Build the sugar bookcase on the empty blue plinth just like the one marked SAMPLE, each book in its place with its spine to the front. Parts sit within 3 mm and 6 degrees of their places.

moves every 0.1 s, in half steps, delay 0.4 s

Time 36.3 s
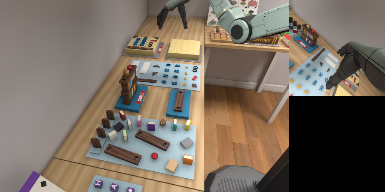C541 R534596502500600500400500510115t519487648i527625649m505626650r484626645e598577434

hold
Rm500498500
Ri497500500m500477498r500488501
Ri495500500m501448482r500451492
Ri494500499m502437455r502431465
Ri495500499m502457451r503444438
Rm502483467r504475447
Rm501496487
Rm500498492r500500492
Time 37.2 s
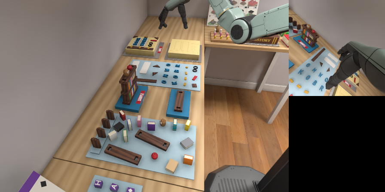C541 R534596502500600500400500510097t519487648i523624649m506582638r483588642e598577434

Rm500499494
R500494500
R500480500e500482500
R500464500e500464500
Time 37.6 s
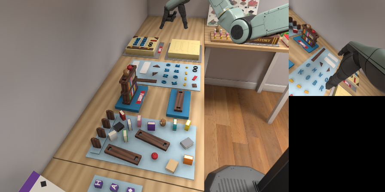C541 R534596502500600500400500510080t520487647i520620650m508553594r487548581e598577434

R500456500e500456500
R501460497e500460500
R499472498e501470497
R500488500
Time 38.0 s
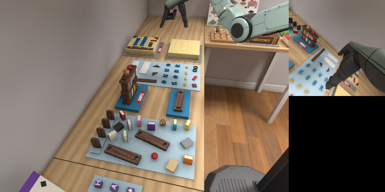C541 R534593502500600500400500510080t520487647i520620650m508552589r487548580e598575435

hold
hold
hold
hold
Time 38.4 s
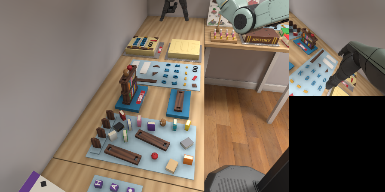C541 R534585501500600500400500510080t520487647i520620650m508552589r487548580e598567434

R497500493500498500500t500502501i500499500
R495500482500494500500t500505501i500496500
R491500465500488500500t500508501i500494499
R488500447499482498500t500510501i500495499
R484500431499474498500t500509500i500496498
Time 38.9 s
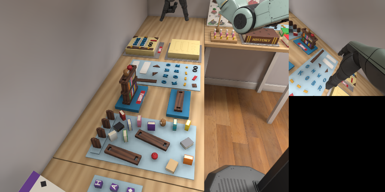C541 R534585502500600500400500510080t520487647i520620650m508552589r487548580e598567434

R480500420501470497500t500506499i500495499
R477504412502468499500t500506499i500493500
R472508410501464502500t500508500i500491500
R466522412500462504500t500510500i500490500
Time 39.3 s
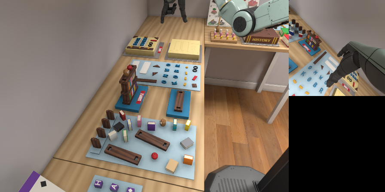C541 R533585494500600500400500501066t520495650i520610651m508552589r487548580e597569432

R463536415500462504500t500510500i500490500
R465548415500464504500t500510500i500490500
R465552415500464504500t500510500i500489500
R466556412500464504500t500510500i500489500
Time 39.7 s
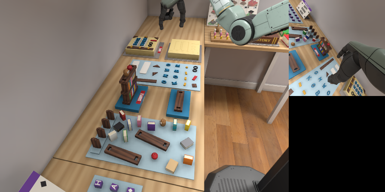C541 R528586476500600502403501476052t520505649i520602650m508552589r487548580e594575425

R470558411499464503500t500510500i500495500
R471560408496464501500t500510500i501495500
R471560408498464501500t500499500i500498500
R471558408498464501500t500506498i501489498m500501499r500500499
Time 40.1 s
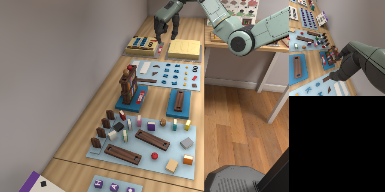C541 R520596457496600503413498450033t520518649i520589650m508552589r487548580e591581416

R474558405497464499500t500502500i500498500m500501500r499500500
R478558403497464499500t500504500r500500501
R481560405497464497500t500503501m500500501r500500501
R481560405499464496500t501507499i501493499m500500499r500500499
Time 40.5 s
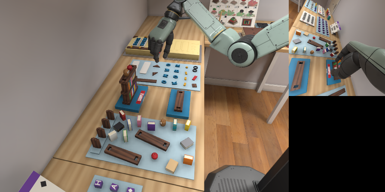C541 R513609437494600501431496428019t520528649i521582650m508552589r487548580e589586406

R480558407499464496500t500501500i499500500m500500501r500500499
R478558408501466497500t499500500i499502500m500500501
R477558412501468497500r500500501
R482560430499474498500
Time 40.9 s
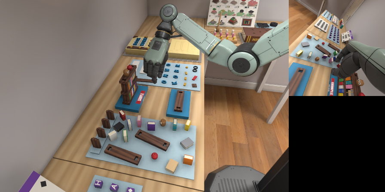C541 R508622415496600498453496412015t520532649i521579650m508553589r487548580e586589396

R485556450500480500500
R489554470501488502500
R491550482501492502500
R496542491
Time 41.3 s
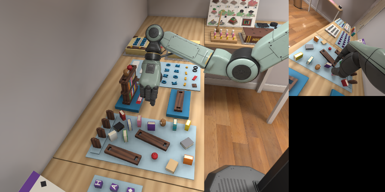C541 R503636395500600498478498402013t519534649i520579650m508553590r486548579e580589388

R499534496
R500524500
R500512500
R500504500
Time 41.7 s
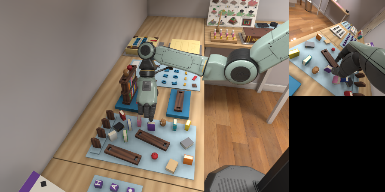C541 R501648387501600498489498401013t519534649i520579650m508553590r486548580e577588384

hold
hold
R501508502
R501518502
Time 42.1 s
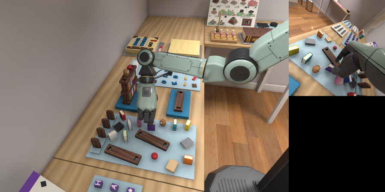C541 R500654386500600498490498401013t519534649i520579650m508553590r486548580e576588384

R501528502
R501534502
R500530500501500502500
R500520500
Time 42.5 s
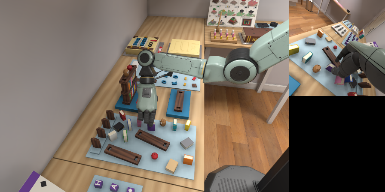C541 R500655387500600498490498401013t519534649i520579650m508553590r486548580e576588385

R500510500
hold
R500500500
hold
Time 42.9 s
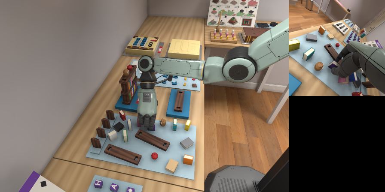C541 R500662387500600498490498401013t519534649i520579650m508553590r486548580e575587385

Rt500502500i500499500
Rt500506500i500495500
R499502498
Rt500505500i500495500
R500500500t500504500i500495500
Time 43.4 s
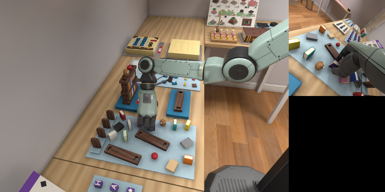C541 R500663387499600499490498401013t519534649i520579650m508553590r486548580e575587385

Rt500505500i501495500
Rt500503499i500497499m500500499r500500499
R500492500t501507497i501493497m500500497r500500497
R503482501500504500500t502512496i502488496m500499496r500500496
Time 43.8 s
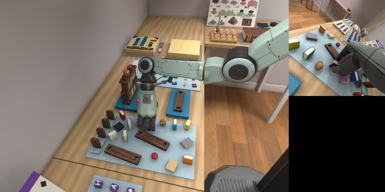C541 R500663387499600499490498401004t519540649i521574650m508553590r486548580e575587385

R505464509500514500500m500500496r500500496
R512450515500526500500t501512496m500500496r500500497
R519448523500538500500m500500496r500500497
R524458529500550500500m500500496r500500497
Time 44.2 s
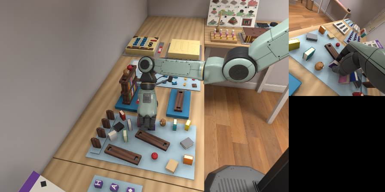C541 R500662387499600499489498401002t519541648i521572650m508553588r486548578e575587385

R525466533500560500500i502488496m500500496r500501497
R532480539499570498500t502511497m500500496r500501497
R536494544500580500500
R538500548500584500500m500501497r500501497
